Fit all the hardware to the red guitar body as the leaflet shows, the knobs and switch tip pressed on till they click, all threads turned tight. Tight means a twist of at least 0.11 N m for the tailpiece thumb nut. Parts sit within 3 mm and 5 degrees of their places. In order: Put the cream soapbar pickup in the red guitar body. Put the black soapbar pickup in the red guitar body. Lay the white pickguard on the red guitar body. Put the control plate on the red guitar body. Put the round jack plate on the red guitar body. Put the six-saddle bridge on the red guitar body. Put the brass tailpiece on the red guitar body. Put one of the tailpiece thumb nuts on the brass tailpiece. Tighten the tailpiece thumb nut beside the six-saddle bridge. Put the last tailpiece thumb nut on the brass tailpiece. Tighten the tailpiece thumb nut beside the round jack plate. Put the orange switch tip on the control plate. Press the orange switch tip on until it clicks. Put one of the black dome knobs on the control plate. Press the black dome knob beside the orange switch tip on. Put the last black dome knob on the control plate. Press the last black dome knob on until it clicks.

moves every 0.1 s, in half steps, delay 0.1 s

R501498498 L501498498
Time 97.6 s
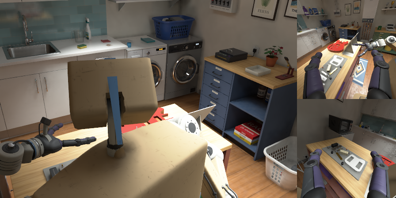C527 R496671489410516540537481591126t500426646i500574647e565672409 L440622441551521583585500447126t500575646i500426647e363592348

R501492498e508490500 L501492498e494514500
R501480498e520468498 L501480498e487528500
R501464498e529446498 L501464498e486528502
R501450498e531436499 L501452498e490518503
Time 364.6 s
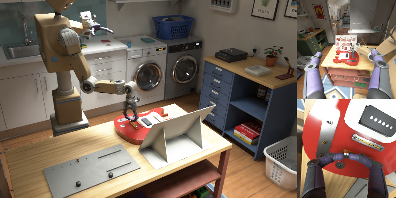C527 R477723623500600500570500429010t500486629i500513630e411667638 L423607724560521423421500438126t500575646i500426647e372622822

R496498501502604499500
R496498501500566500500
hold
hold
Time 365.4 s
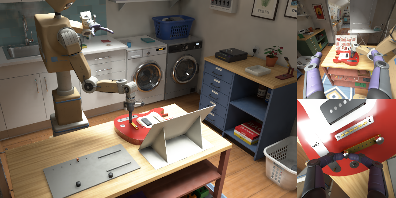C527 R477723623500600500484500401010t500486629i500513630e414666637 L423607724560521423421500438126t500575646i500426647e372622822

R496498501500612500500t500517489i500473481
R496498501498610501500
R497498503500604500500i500473480
R499498502500566500500
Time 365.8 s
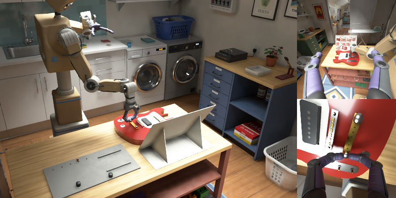C527 R477723623501600500422501437010t500486629i500512630e416664636 L423607724560521423421500438126t500575646i500426647e372622822

R499498502501522502500
hold
hold
hold
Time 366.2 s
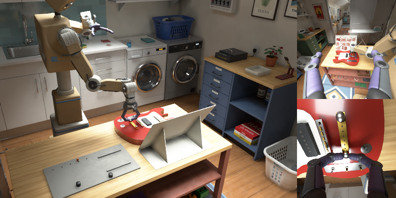C527 R477723623500600500407500464010t500486629i500513630e418663636 L423607724560521423421500438126t500575646i500426647e372622822

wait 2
R498498501500522500500
R498498501500544500500
R498498501500534500500e504498505
hold
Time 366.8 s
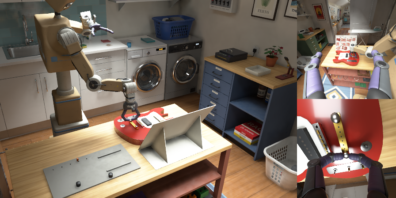C527 R477723623500600500402500479010t500486629i500513630e420663636 L423607724560521423421500438126t500575646i500426647e372622822

hold
hold
hold
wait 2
R498498501500524500500
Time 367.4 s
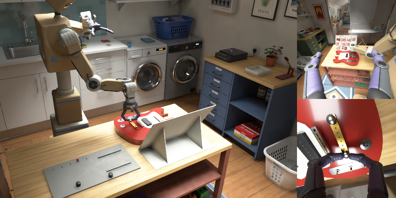C527 R477723623500600500401500485010t500486629i500513630e419663636 L423607724560521423421500438126t500575646i500426647e372622822

R498498501500546500500e502500506
R498498501500534500500
hold
R498498501500502500500
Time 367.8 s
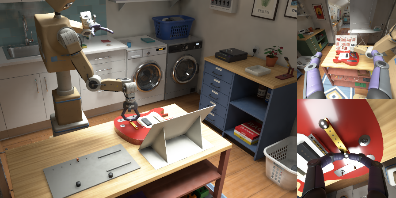C527 R477723623500600500400500507010t500486629i500513630e419663636 L423607724560521423421500438126t500575646i500426647e371622822

hold
hold
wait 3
R498498501500524500500
R498498501500546500500e501502504
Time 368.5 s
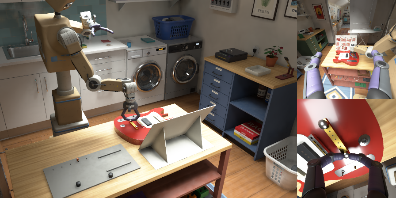C527 R477723623500600500400500508010t500486629i500513630e419663636 L423607724560521423421500438126t500575646i500426647e371622822

R498498501500534500500
hold
hold
hold
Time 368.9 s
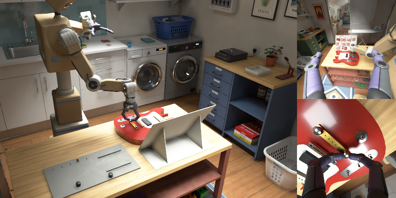C527 R477723623500600500404500529010t500486629i500513630e419663636 L423607724560521423421500438126t500575646i500426647e372622822

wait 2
R498498501499526498500
R498498501499546498500e506498506
R498500501500534500500
hold
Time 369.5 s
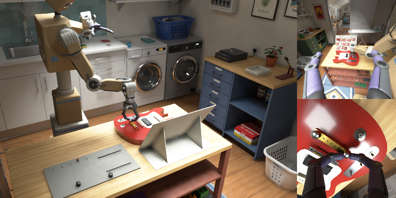C527 R477723623501600500411501545010t500486629i500513630e419663636 L423607724560521423421500438126t500575646i500426647e372622822

hold
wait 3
Rt500509495i500484491
Rt500499500i500499500
Rt500498500i500502500
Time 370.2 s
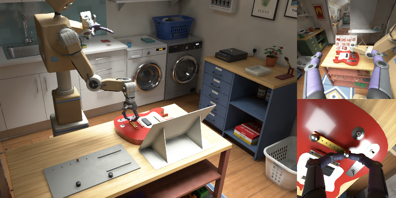C527 R477723623500600500413500550010t500486629i500513630e419663636 L423607725560521423421500438126t500575646i500426647e371622822

Rt500496500i500504500
Rt500491501i500510500
Rt500490501i500510500
Rt500495501i500507500
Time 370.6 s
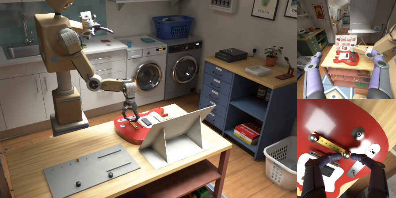C527 R477723623500600500413500550026t500478630i500521630e419663637 L424607724560521423421500438126t500575646i500426647e372622822

R498494501t500499500i500502500
Rt500502500
Ri500499500
hold
hold
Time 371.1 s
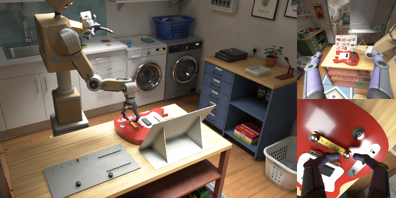C527 R477723623500600500413500550029t500477630i500523630e419663637 L423607724560521423421500438126t500575646i500426647e372622822

R496482501500464500500
R496466501500428500500
R496452499500414500500
R496446501502414499500
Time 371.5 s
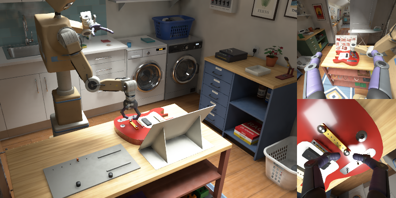C527 R477719623500600500402500518028t500477630i500522630e418663633 L423607724560521423421500438126t500575646i500426647e372622822

R498458501502414499500
R498474501500414500500
R496488501500414500500
R496494501500420500500
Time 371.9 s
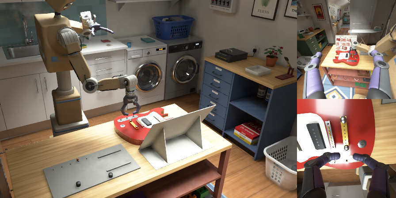C527 R477712623500600500411500455028t500477630i500522630e415663628 L423607724560521423421500438126t500575646i500426647e371622822

R496496501500450500500
R498496501500482500500
hold
hold
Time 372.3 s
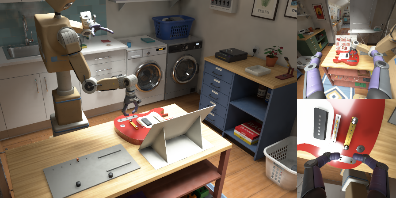C527 R477711623500600500429500430028t500477630i500522630e414664629 L423607724560521423421500438126t500575646i500426647e372622822

hold
R496496501t500494506i500506506
Rt500480515i500522515
Rt500465517i500540517
Rt500457510i500544510
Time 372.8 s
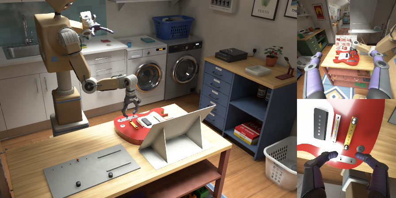C527 R477711623500600500429500430053t500465641i500535641e414664629 L423607724560521423421500438126t500575646i500426647e372622822

Rt500469502
Rt500482498i500515498
hold
hold
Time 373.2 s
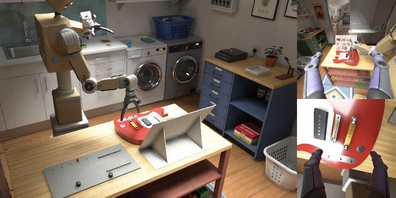C527 R477711623500600500429500430126t500427647i500573647e414664629 L423607724560521423421500438126t500575646i500426647e372622822

R478494482493502492500t500505500i500495500
R455492462485504484500t500513500i500488500
R432494441476508476500
R417496427471512473500t500509499i500490499
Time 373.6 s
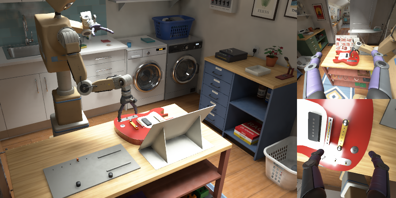C527 R471711617508599492427500432114t500434647i500565647e407666625 L424607724560521423421500439126t500575646i500426647e372622822

R408498417468514472500t500506499i500490499
R403502408464516471500t500505500i500489500
R406502403465518473500t500506500i500488500
R411502406465520475500t500507500i500487500e379492541
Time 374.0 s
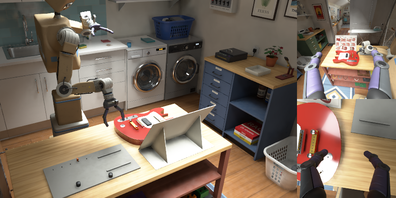C527 R452711598526591467420501440094t500443646i500553647e379665615 L423607724560521423421500439126t500575646i500426647e371622822

R416504409466520479500t500508500i500488500e393494568
R427508418472518484500t500508500i500488500e416488561
R445520437480512489500t500507500i500488500
R464528459485508492500t500507500i500488500
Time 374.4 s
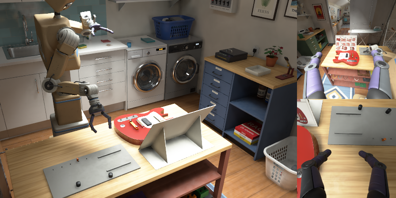C527 R436712580531578446413501451070t500452646i500539647e357663627 L423607725560521423421500438126t500575646i500426647e371622822

R481520481t500508500i500488500
Rt500509500i500488500
Rt500512500i500489500
Rt500512500i500495500
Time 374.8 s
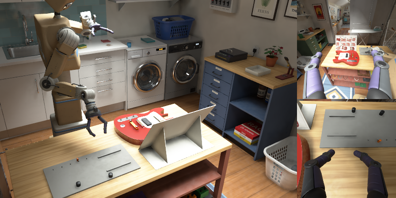C527 R433715576532574441412501453046t500462646i500525647e353662630 L423607724560521423421500438126t500575646i500426647e371622822

Rt500512500i500496500
Rt500512500
R498500499t500507498i500487496
Rt500504500i500499500
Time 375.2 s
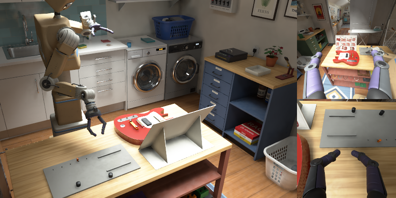C527 R433715576532574441412501453026t500477646i500520647e352662630 L423607724560521423421500438126t500575646i500426647e371622822

Rt500508498i500489497
Rt500501501i500506502
hold
Ri500507502
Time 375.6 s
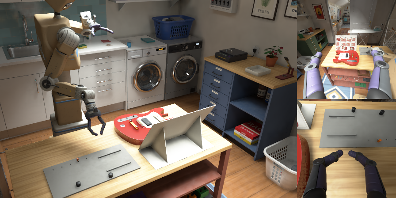C527 R433715576532574441412501453015t500482645i500514645e352662630 L423607724560521423421500438126t500575646i500426647e371622822

B497498500
B489494500
B478487500
B467481500
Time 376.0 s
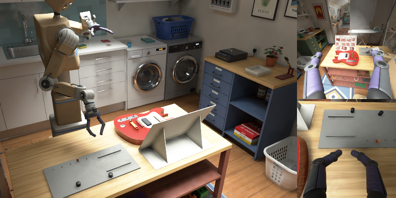C527 R431715573531574441412500453022t500480646i500519647e351662628 L422607723560521423421500438126t500575646i500426647e370622820

B458476500
B454473500
B454474500
B457475500
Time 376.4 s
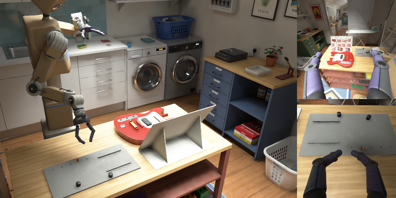C527 R418715555532574441412501453022t500480646i500519647e340661612 L409607703560521423421500438126t500575646i500426647e360622804

B464479500
B473485500
B485491500
hold
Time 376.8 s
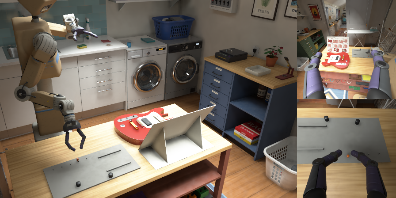C527 R409715541532575442412501453022t500480646i500519647e329662596 L399607690560521423421501438126t500575646i500426647e348622788

hold
hold
hold
hold
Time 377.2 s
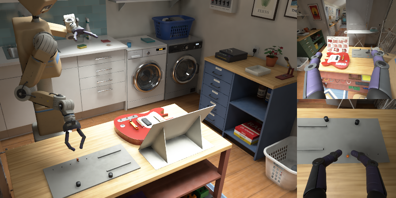C527 R410715542532574441412500453022t500480646i500519647e329662596 L401607691560521423421500438126t500575646i500426647e348622788

hold
hold
hold
hold
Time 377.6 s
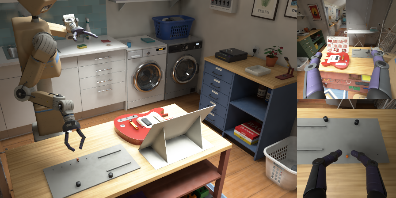C527 R410715541532574441412501453022t500480646i500519647e329662596 L400607690560521423421500438126t500575646i500426647e348622788

hold
hold
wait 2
R494534495
R492568494
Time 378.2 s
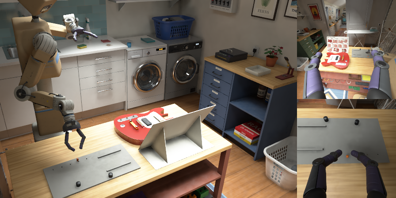C527 R410715542532574441412501453022t500480646i500519647e329662596 L400607690560521423421500438126t500575646i500426647e348622788

R493568496500502500500
R496546499
R498532501
R498526501
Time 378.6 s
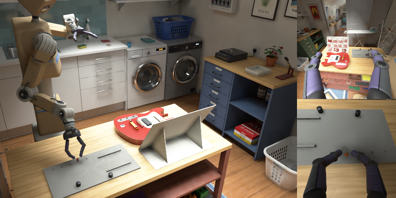C527 R409728540531574441411500454022t500480646i500519647e332664598 L400607690560521423421500438126t500575646i500426647e348622788

R498514501
R496504501
hold
hold
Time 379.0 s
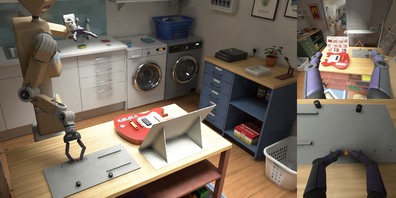C527 R409732541531574441411500454022t500480646i500519647e333664598 L400607690560521423421500438126t500575646i500426647e348622788

hold
hold
R499496498
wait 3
Rt500505500i500495500
hold
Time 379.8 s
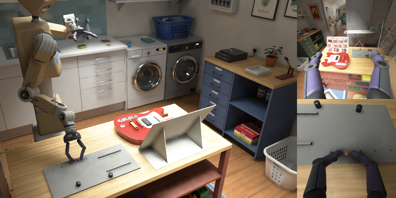C527 R409732541531574441411500454022t500480646i500519647e333664598 L400607690560521423421500438126t500575646i500426647e348622788

Rt500505500i500494500
Rt500505500i500494500
Rt500505500i500494500
Rt500505500i500494500
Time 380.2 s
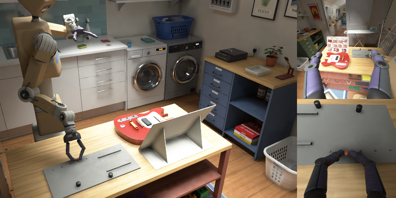C527 R409732541531574441411500454010t500486646i500513647e333664598 L400607690560521423421500438126t500575646i500426647e348622788

Rt500503499i500495498
Rt500508496i500486493
Rt500513493i500479489
Rt500515492i500478488
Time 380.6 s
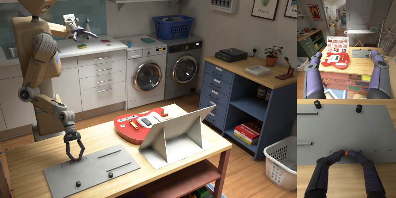C527 R409732541531574441411500454006t500488646i500511647e333664598 L400607690560521423421500438126t500575646i500426647e348622788

Rt500515493i500478489
hold
hold
R498488499e495496491
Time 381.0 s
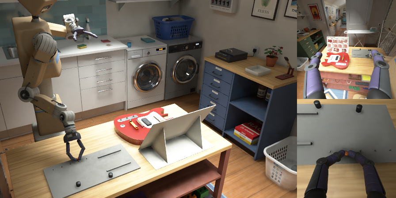C527 R409732541531574441411500454004t500489645i500510646e333664598 L400607690560521423421500438126t500575646i500426647e348622788

R498478499
R496470501
R498466501
R498476501
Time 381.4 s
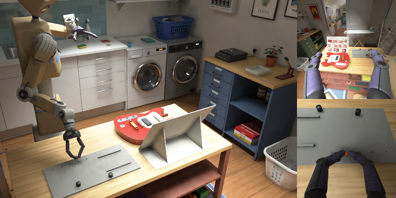C527 R409728541531574441411500454004t500489645i500510646e332663597 L400607690560521423421500438126t500575646i500426647e348622788

R498490501
hold
hold
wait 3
R501472502500498500500
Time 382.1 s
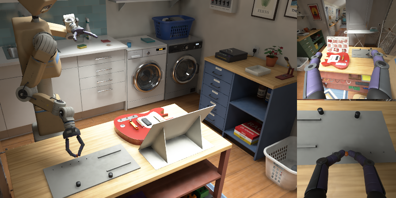C527 R409726541531574441411500454004t500489645i500510646e331663597 L400607690560521423421500438126t500575646i500426647e348622788

R505444509500494500500
R520432531500484500500
R538436555500470500500e490492488
R555454577500458500500e493494485
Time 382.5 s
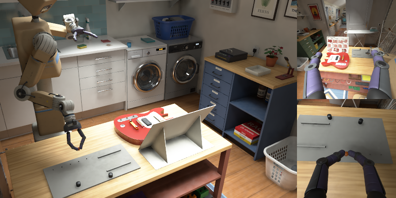C527 R412715545536575444416500446004t500489645i500510646e329662597 L400607690560521423421500438126t500575646i500426647e348622788

R569476596499450498500e503498489
R574490605499446498500e513502488
R575494607500444500500e520506483
R572496605500448500500e529508479
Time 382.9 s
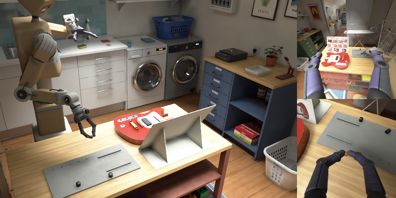C527 R430710569556574463445499417004t500489645i500510646e331662593 L400607690560521423421500438126t500575646i500426647e348622788

R573498607501448498500e539510476
R573498607502448499500
R573498607502448499500
R573498607502450499500
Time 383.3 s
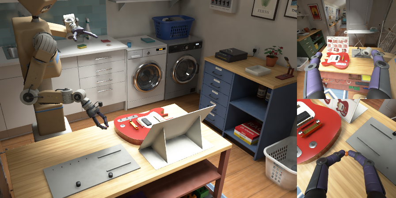C527 R444710589565574482475499403004t500489645i500510646e338664590 L400607690560521423421500438126t500575646i500426647e348622788

R573498609502450499500
R571498608502450501500e590516500
R572498612502450501500e599512509
R571498608502452501500e603508523
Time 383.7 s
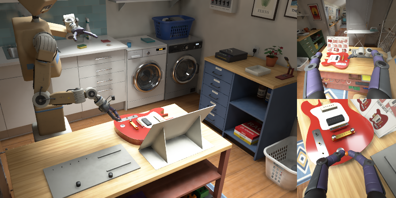C527 R461710613566574507511499401004t500489645i500510646e354668589 L400607690560521423421500438126t500575646i500426647e348622788

R568498605502456501500e604504531
R563502598502460501500e600498532
R555508584502466499500
R538518562502474499500
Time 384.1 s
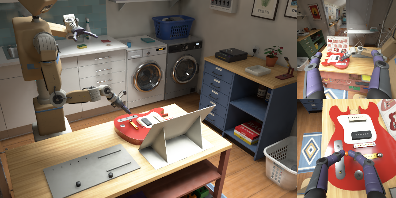C527 R476711635561575526541499409004t500489645i500510646e375669594 L401607690560521423421500438126t500575646i500426647e349622788

R522524537502484501500
R510516520502492501500
hold
hold
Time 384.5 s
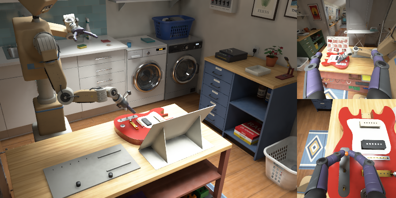C527 R480716642558575533550500413004t500489645i500510646e385667598 L400607690560521423421500438126t500575646i500426647e349622788

hold
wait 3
R497506505499500498500
R499514509501500498500
R498512507501500498500
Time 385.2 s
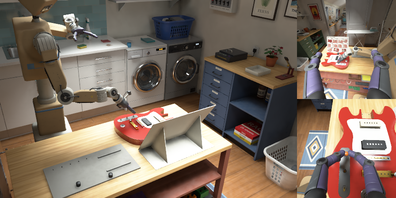C527 R480716642558574533550500413004t500489645i500510646e385667598 L400607690560521423421500438126t500575646i500426647e349622788

R497508503
R496508499
R498508499
R498506499
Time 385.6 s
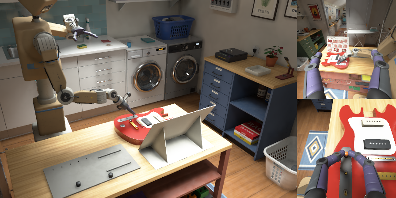C527 R480719643559574534550500413004t500489645i500510646e384667599 L400607690560521423421500438126t500575646i500426647e349622788

hold
hold
hold
Rt500521489i500469482
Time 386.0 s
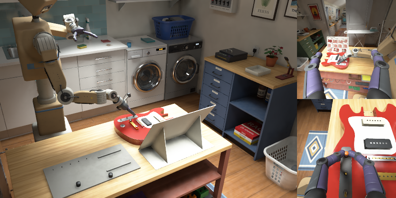C527 R480720643559574534550500413004t500489645i500510646e384667599 L400607690560521423421500438126t500575646i500426647e349622788

R498504499t500525485i500464476
R498506499t500526485i500463476
R496506499
R496508499t500525486
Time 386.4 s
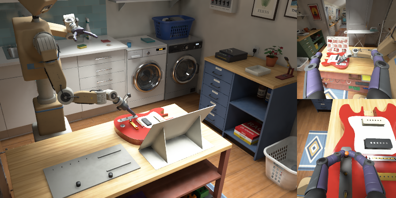C527 R480721643559573534550500413003t500490645i500510646e384667599 L400607691560521423421500438126t500575646i500426647e349622788

R498508499
R498508499
R496510499
hold
